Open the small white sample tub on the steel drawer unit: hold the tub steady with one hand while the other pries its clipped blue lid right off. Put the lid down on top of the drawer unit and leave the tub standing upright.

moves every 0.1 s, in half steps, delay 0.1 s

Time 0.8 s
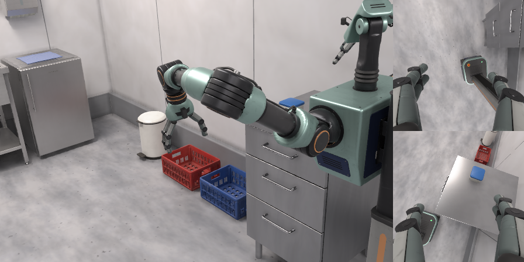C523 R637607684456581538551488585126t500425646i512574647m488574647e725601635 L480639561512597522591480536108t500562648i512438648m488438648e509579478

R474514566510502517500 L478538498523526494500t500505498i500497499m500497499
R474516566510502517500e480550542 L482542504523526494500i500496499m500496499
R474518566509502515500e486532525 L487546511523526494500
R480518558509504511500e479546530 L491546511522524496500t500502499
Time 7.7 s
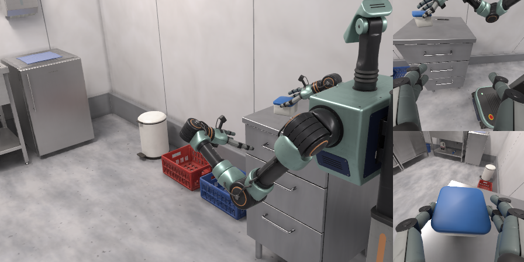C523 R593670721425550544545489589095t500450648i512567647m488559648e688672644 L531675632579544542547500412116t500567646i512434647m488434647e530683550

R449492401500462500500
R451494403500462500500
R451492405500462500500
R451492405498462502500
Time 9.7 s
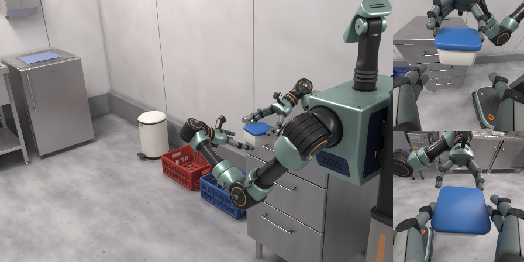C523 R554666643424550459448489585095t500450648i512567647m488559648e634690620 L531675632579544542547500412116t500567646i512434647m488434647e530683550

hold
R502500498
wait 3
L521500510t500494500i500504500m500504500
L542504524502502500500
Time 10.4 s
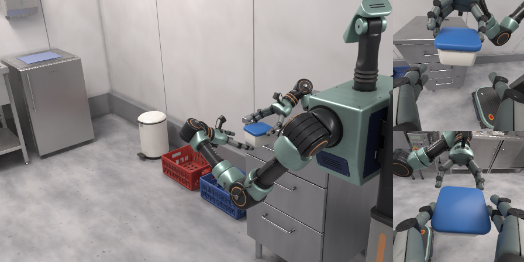C523 R554666643424550460448489585095t500450648i512567647m488559648e635690620 L531675632579544542547500412116t500567646i512434647m488434647e531683551

L557506532i500504500m500504500
L557506534t500498500i500504500m500504500
L548504527t500499500i500504500m500504500
L534504517t500499500i500504500m500504500
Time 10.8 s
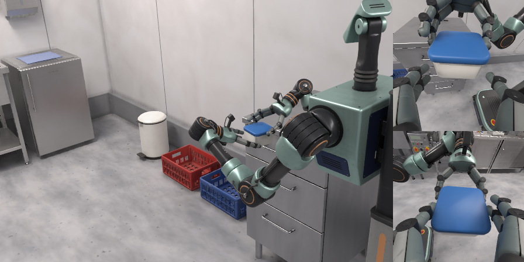C523 R554666643424550460448489585095t500450648i512567647m488559648e635690620 L542677639580543542546500411105t500561646i512440647m488440647e541684557

L517502508t500498500i500504500m500504500
Lt500497500i500504500m500504500
Lt500497500i500504500m500504500
Lt500497500i500504500m500504500
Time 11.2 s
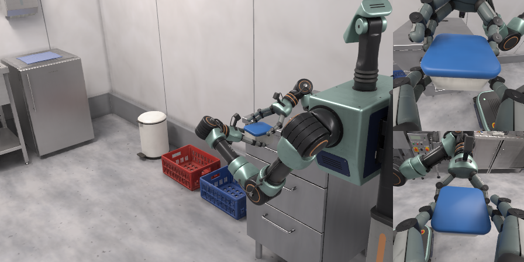C523 R554666643424550460448489585095t500450648i512567647m488559648e635690620 L545678641580544542546500411098t500559646i512444647m488444647e543684558

Lt500497500i500504500m500504500
Lt500497500i500504500m500504500
L502498498t500497500i500504500m500504500
Lt500496500i500504500m500504500
Lt500496500i500505500m500505500
Lt500497500i500502500m500502500
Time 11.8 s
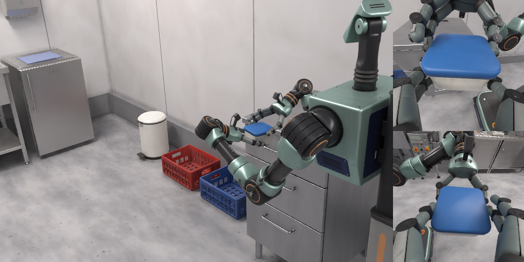C523 R554666643424550459448489585095t500450648i512567647m488559648e635690620 L545678641580544542546500411087t500554645i512450647m488450647e543684558

Lt500488500i500509500m500509500
Lt500479500i500516500m500516500
Lt500476499i500518499m500518499
Lt500475498i500520499m500520499
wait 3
L502496498
hold
hold
R500498502498498500500
R498496504496498500500
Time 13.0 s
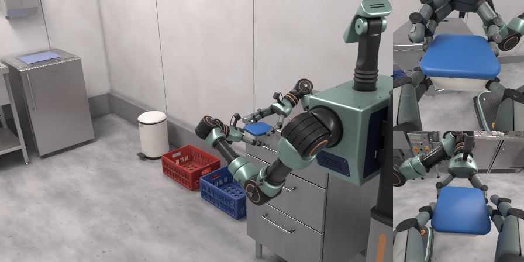C523 R554666643424550459448489585095t500451649i512567647m488559648e635690621 L545677641580544542547500412084t500552645i512451647m488451647e543684558

R497496506494500497500 L502498498502502500500
R500496504
R500494504494500497500
R500492502492500497500 L502498496i500522498m500521498
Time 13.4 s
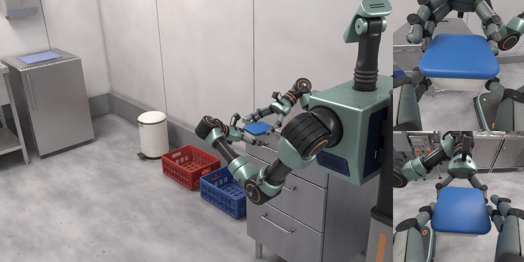C523 R553666644424550457447492585095t500450649i512567647m488559648e634689622 L545677642580543542547500412084t500551645i512450647m488450647e543684559

R500492502492500495500 L502498496502502500500
R500492502492500495500 L502498496
R500488500492500497500
R500482498492500497500
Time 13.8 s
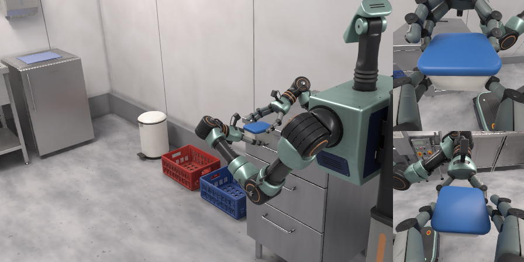C523 R553664645426550455447499585095t500450649i512567647m488559648e634687624 L545677642580543542547500412084t500551645i512450646m488450646e543684559

R502476496498500498500
R503474494506500503500
R507474493513500507500
R509476493519500510500
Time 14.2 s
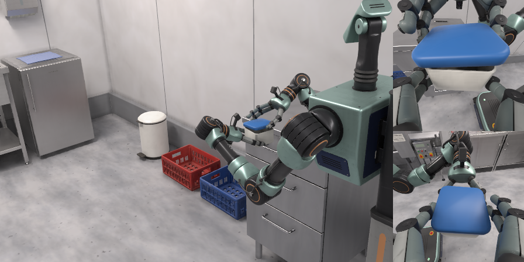C523 R554660644426550455447498585095t500451649i512567647m488559648e632686625 L546677641580543542546501411084t500552645i512451646m488451646e543684559

R507486495513500507500
hold
hold
R520498518500506498500
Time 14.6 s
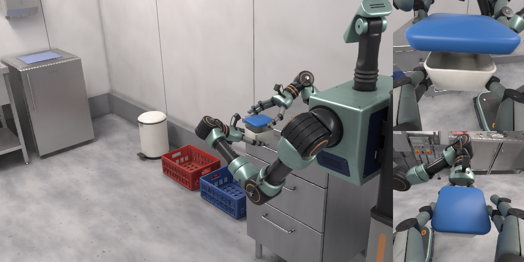C523 R554658644424550459448489584095t500451649i512567647m488559648e633687625 L546677641580543542546501411084t500552645i512451646m488451646e543684559

R541498538500516498500
R555498554500522498500
R562498560500524496500
R568498567500526496500
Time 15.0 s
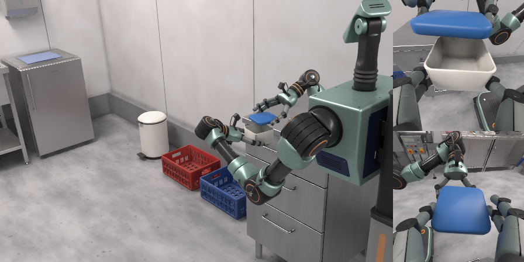C523 R563658653420551469458490590095t500451649i512567647m488559648e651686635 L546677641580543542546501411084t500552645i512451646m488451646e543684559

R568502569500528496500
R570510569500528496500
R570518569500528496500
R566528567500526496500
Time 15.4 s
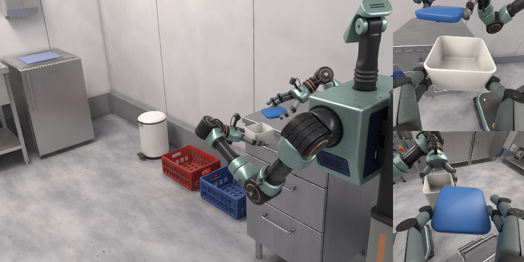C523 R577659669417554485477491597095t500451649i512567647m488559648e680677643 L546677641580543542546501411084t500552645i512451646m488451646e543684559

R564536564500526496500
R562538564500526496500
R564538564500526496500
R562538564500526496500
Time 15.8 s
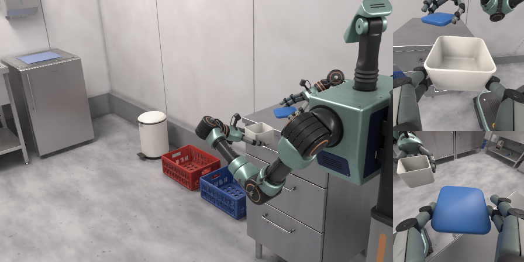C523 R591668685418557502496492600095t500451649i512567647m488559648e703663643 L546677641580543542546501411084t500552645i512451646m488451646e543684559

R562538564502526496500
R562538562502526496500
R562538562501526494500
R557542558500524496500
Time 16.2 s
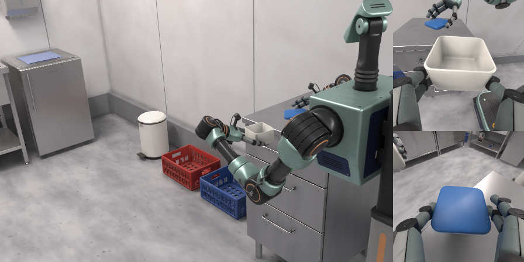C523 R604677700422559518515491598095t500451649i512567647m488559648e715648643 L546677641580543542546501411084t500552645i512451646m488451646e543684559

R550546549500522496500
R537550534500516496500
R520548518500508498500
R510542505
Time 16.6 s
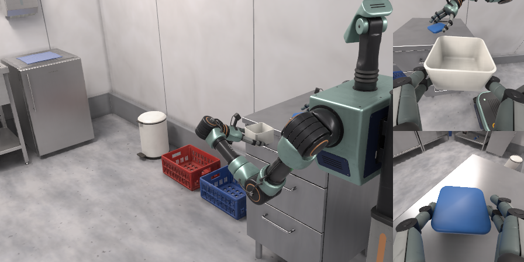C523 R614687711426561528528491596095t500451649i512567647m488559648e716650640 L546677641580543542546501411084t500552645i512451646m488451646e543684559

R502530498
R500514496
hold
hold
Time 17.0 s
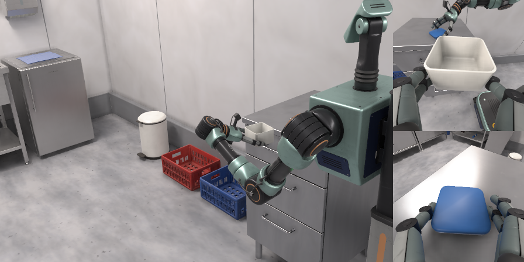C523 R614693711426561528528491595095t500451649i512567647m488559648e714654639 L546677641580543542546501411084t500552645i512451646m488451646e543684559

hold
Rt500517500m500478502
Rt500506500m500493501
Rt500499500i500501500m500501500
Rt500497500i500503500m500502500
Rt500496500i500504500m500502500
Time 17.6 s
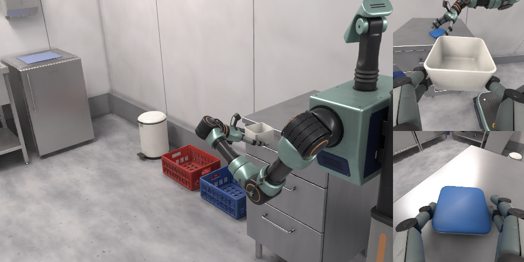C523 R614693711426561528529491595098t500450648i512568647m488562648e714654639 L546677641580543542546501411084t500552645i512451646m488451646e543684559

Rt500496501m500502501
Rt500496500i500499500
Rt500496500i500496500m500500501
R500498496t500496500m500497500
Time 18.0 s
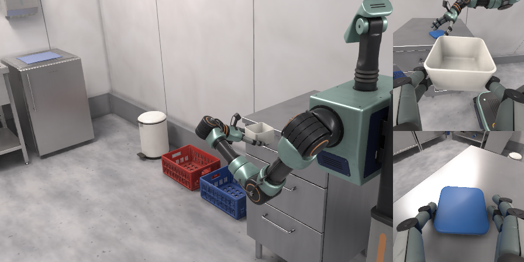C523 R614693711426561528529491595101t500448649i512569647m488564649e714654639 L546677641580543542546501411084t500552645i512451646m488451646e543684559

R503482494t500495500
R503460492
R496442482502496500500t500495499
R485436466500490500500t500492498m500503499
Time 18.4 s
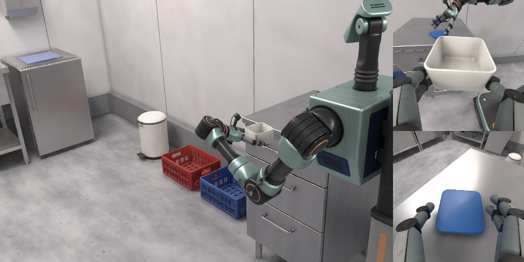C523 R614686710426561528528490596104t500443649i512567647m488561649e718644642 L546677641580543542546501411084t500552645i512451646m488451646e543684559

R463446444498480502500t500491497m500504498
R445462428496472502500t500493498
R435474421496470502500t500495498m500503499
R429478419498468502500
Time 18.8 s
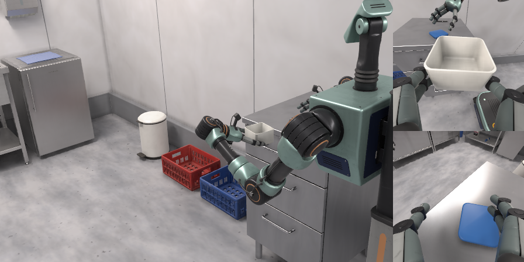C523 R604677696422561512510493599114t500435646i512567647m488565647e714650642 L546677641580543542546501411084t500552645i512451646m488451646e543684559

R429480421498468502500
R428478417496466504500
R429480419496468502500t500499500
R431480421496468502500
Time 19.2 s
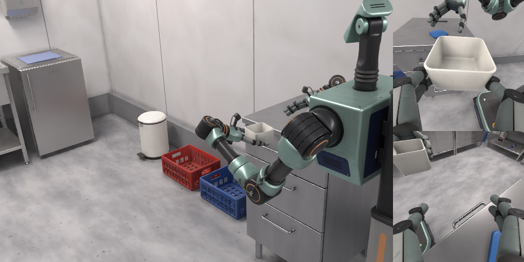C523 R589674678420560492486495599116t500433646i512567647m488566647e694672641 L546677641580543542546501411084t500552645i512451646m488451646e543684559

R431480419496468502500
R433482421496470502500
R438482430496472502500
R446484438498476502500
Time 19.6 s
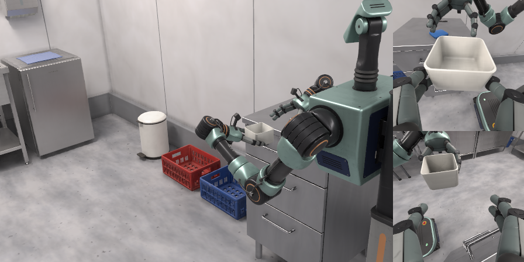C523 R574670661424558472464498593117t500432646i512567647m488566647e666685637 L546677641580543542546501411084t500552645i512451646m488451646e543684559

R457486450498480500500
R469490463498486500500
R484494478498492500500
hold
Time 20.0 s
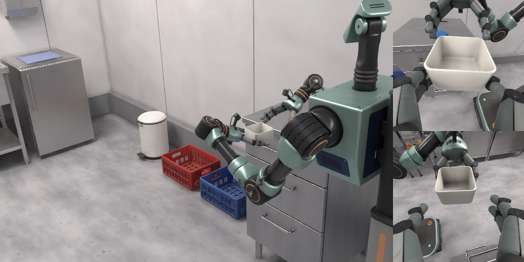C523 R567668653427558463454499589117t500432646i512567647m488566647e651688632 L546677641580543542546501411084t500552645i512451646m488451646e543684559

hold
hold
R485506490t500505500i500496500m500496500
R468514483500500498500i500495500
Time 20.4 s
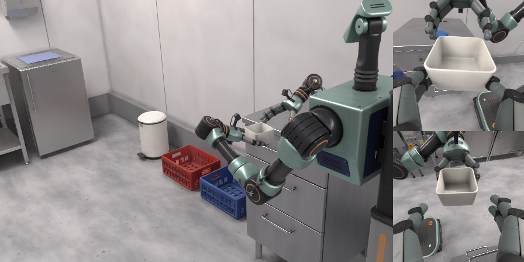C523 R566669652427558463454499589116t500433646i512566647m488566647e649688631 L546677641580543542546501411084t500552645i512451646m488451646e543684559

R458516476t500505500i500495500m500496500
R460514478500500498500i500495500m500496500
R468512481498500498500t500502500i500495500m500496500
R477508486t500502500i500495500m500496500
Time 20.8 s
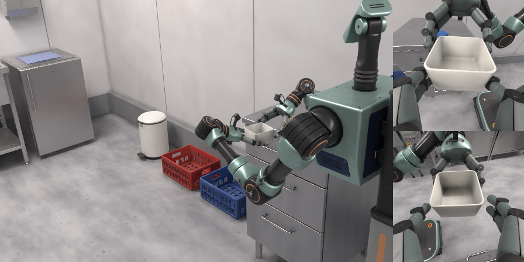C523 R558672648428558462454501589104t500438646i512559647m488560647e638690623 L545677641580543542546501411084t500552645i512451646m488451646e543684559

R489504493t500503500i500495500m500496500
Rt500503500i500495500m500496500
Rt500503500i500495500m500496500
Rt500503500i500495500m500496500
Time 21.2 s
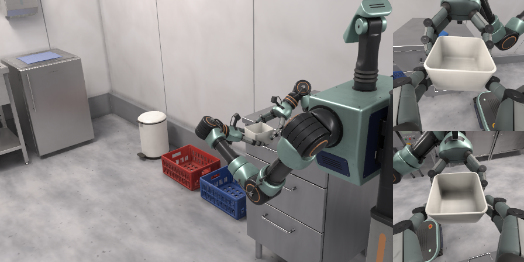C523 R556673647428559462454501589096t500442646i512554647m488556647e636690621 L546677641580543542546501411084t500552645i512451646m488451646e543684559

Rt500503500i500495500m500496500
Rt500504500i500495500m500496500
Rt500504500i500495500m500496500
Rt500499500i500495500m500496500
Ri500499500m500495500
hold
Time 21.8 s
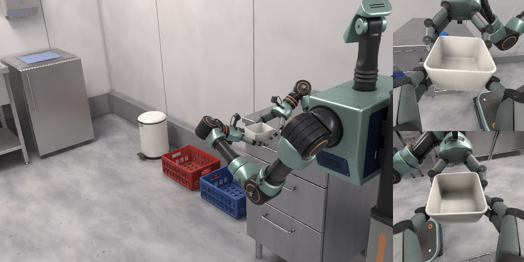C523 R556673647428559462454501589089t500443646i512549646m488549646e636690621 L546677641580543542546501411084t500552645i512451646m488451646e543684559

Rm500500499
Rt500510500i500494500m500496500
Rt500517500i500489500m500491500 Lt500482500i500515500m500515500
Rt500522500i500485500m500486500 Lt500494500i500505500m500505500
Rt500519500i500485500 Lt500501500i500499500m500499500
Rt500520499i500483499m500484499 Lt500502500i500498500m500498500
Rt500519499 Lt500503500i500497500m500497500
Lt500504500i500496500m500496500
Lt500509500i500491500m500491500
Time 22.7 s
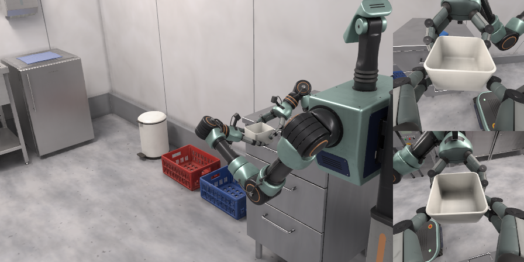C523 R556673647428559462454501589085t500447645i512548647m488549646e636690621 L546677641580543542546501411090t500555645i512448646m488448646e543684559

Lt500507500
Lt500504500
Li500498500m500498500
hold
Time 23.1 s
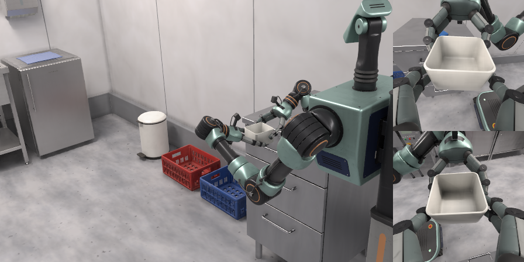C523 R556673647428559462454501589085t500447645i512548647m488549646e636690621 L546677641580543542546501411105t500562645i512439647m488439647e543684559

hold
R504498498 L498498496
R518498506 L485494490
R533498515500502500500 L468490481
R547498529500504498500 L447488471
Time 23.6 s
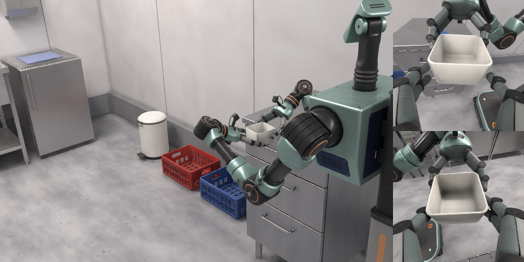C523 R560673649428559463454501589085t500447645i512548647m488549646e641690624 L542677639580543542546501411105t500562645i512439647m488439647e540684557

R556500540500508500500 L435486466
R557500558500518500500 L429484463
R555502572502528500500 L431482463
R549502577502532502500 L443486468
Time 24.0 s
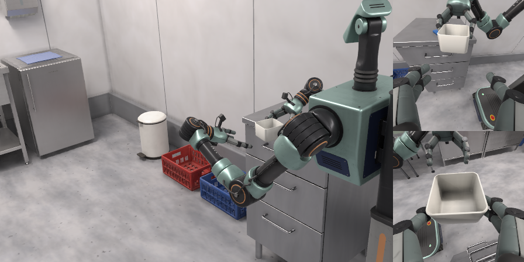C523 R571673662424559472466501594085t500447645i512548647m488549646e661687634 L527674632580543542546501411106t500562645i512439647m488439647e527681551

R546502581500534502500 L456488476
R542502580500536502500 L479494486
R542502580502536502500
R543504578502536500500
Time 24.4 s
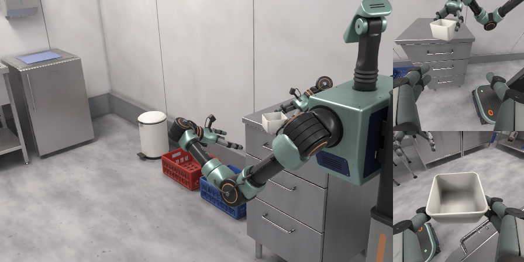C523 R580674681419558493492500600085t500447645i512548647m488549646e680680640 L521672628580543542546501411106t500562645i512439647m488439647e522679548

R542504580500536500500
R540502580500536502500 L500498498
R540500580502536502500
R541502578502536500500
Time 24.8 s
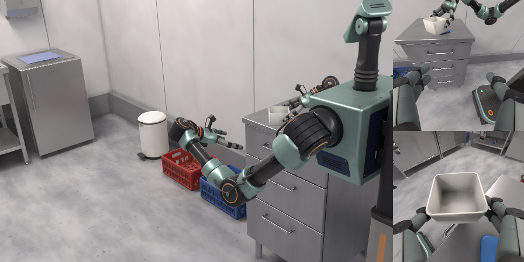C523 R589675699420558515519500598085t500447645i512548647m488549646e690673642 L521672629580543542546501411106t500562645i512439647m488439647e522679548

R541502578500536500500
R539502578502536500500
R540502580502536500500
R540502580502536500500
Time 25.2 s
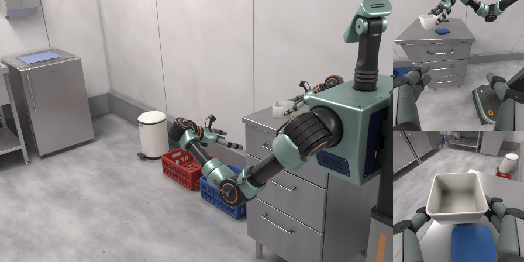C523 R597676718427558536544500590085t500447645i512548647m488549646e693670644 L521672629580543542546501411106t500562645i512439647m488439647e522679548

R538502580502536500500
R538500580502538502500
R537502576500536502500
R537508576500536500500
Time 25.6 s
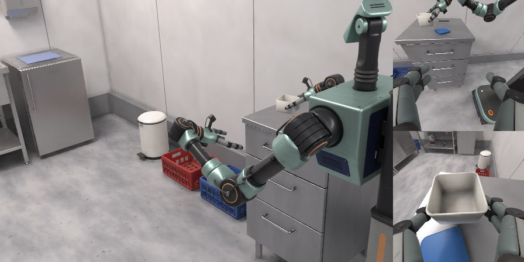C523 R606677737438557554566501575085t500447645i512548647m488549646e689670646 L521672629580543542546501411106t500562645i512439647m488439647e522679548

R533518570502532500500
R524534546502522500500
R512544523502512500500
R505542507502506498500
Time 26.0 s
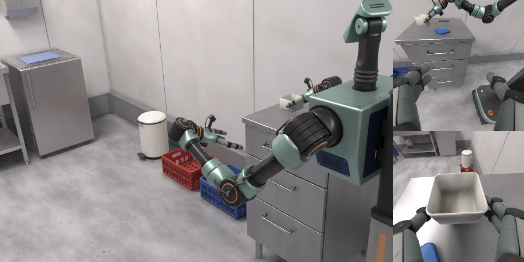C523 R611684749448557564578501563085t500447645i512548646m488549646e683672647 L521672629580543542546501411106t500562645i512439647m488439647e522679548

R502532498
R500514496
hold
hold
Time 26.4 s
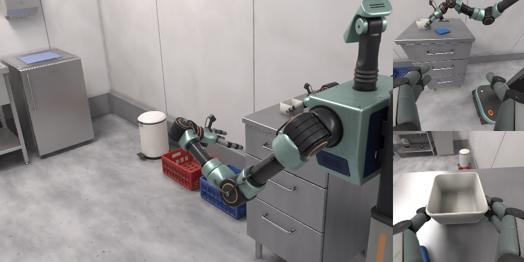C523 R611689749449557565579500562085t500447645i512548647m488549646e683674645 L521672629580543542546501411106t500562645i512439647m488439647e522679548

Rt500510500i500491500m500492500
Rt500499500i500499500m500500501
Rt500499500i500502500m500502500
R500498498500500500500t500498500i500503500m500503500
Rt500497500i500504500m500503500
Rt500493500i500508500m500508500
Rt500490500i500512500m500512500
Rt500493500m500510500
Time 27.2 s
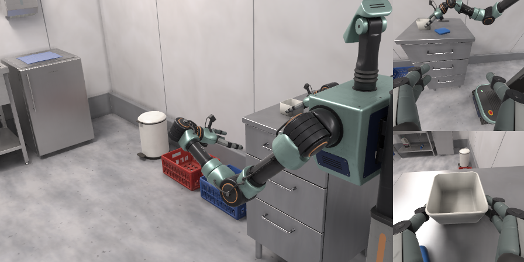C523 R611689749449557565579500562097t500441645i512555647m488555647e682674645 L521672629580543542546501411106t500562645i512439647m488439647e522679548

hold
Ri500502500
hold
hold
